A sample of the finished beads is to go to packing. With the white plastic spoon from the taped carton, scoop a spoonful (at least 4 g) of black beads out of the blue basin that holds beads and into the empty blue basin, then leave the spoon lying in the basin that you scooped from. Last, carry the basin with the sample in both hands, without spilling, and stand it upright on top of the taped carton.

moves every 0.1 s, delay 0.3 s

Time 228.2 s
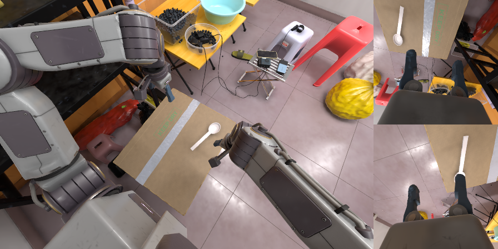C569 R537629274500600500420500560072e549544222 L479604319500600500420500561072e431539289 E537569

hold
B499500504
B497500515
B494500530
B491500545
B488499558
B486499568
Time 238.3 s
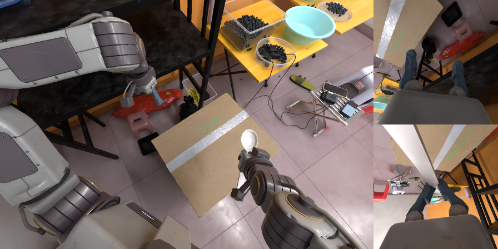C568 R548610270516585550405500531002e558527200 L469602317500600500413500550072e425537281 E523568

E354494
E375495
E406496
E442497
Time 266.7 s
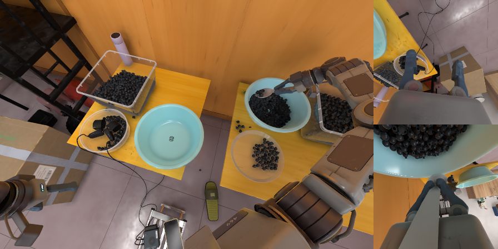C566 R599626348439578510484500401002e607567282 L414602244500600500415500448072e425537189 E468566

hold
hold
hold
hold
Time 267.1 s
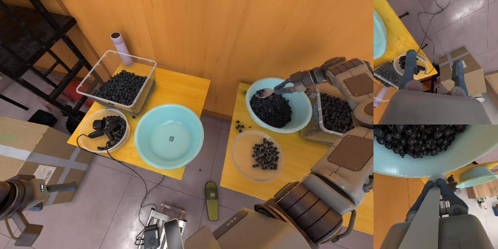C566 R599626348439578510484500401002e607567282 L414602244500600500415500448072e425537189 E468566

hold
hold
hold
hold
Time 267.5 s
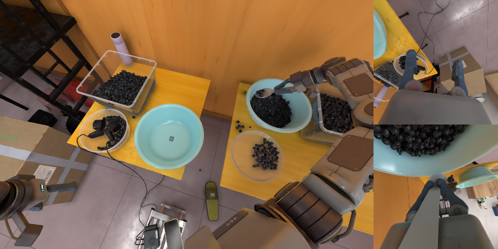C566 R599626348439578510484500401002e607567282 L414602244500600500415500448072e425537189 E468566

hold
hold
hold
hold
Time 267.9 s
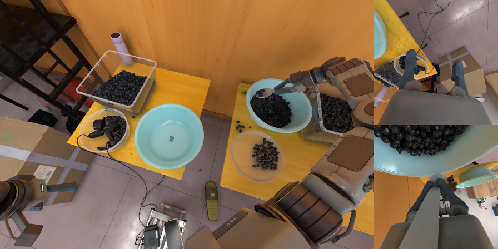C566 R599626348439578510484500401002e607567282 L414602244500600500415500448072e425537189 E468566

hold
hold
hold
hold
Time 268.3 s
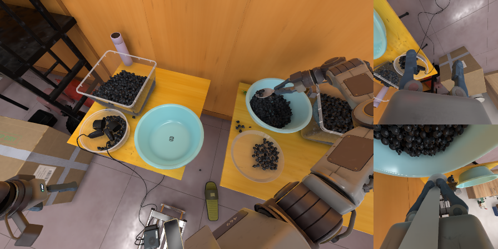C566 R599626348439578510484500401002e607567282 L414602244500600500415500448072e425537189 E468566

hold
hold
hold
hold
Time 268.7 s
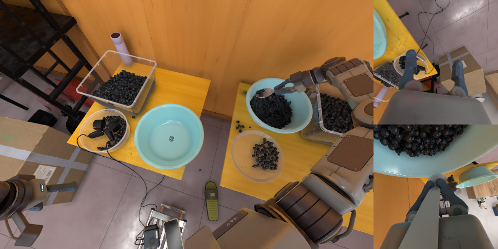C566 R599626348439578510484500401002e607567282 L414602244500600500415500448072e425537189 E468566

hold
hold
hold
hold
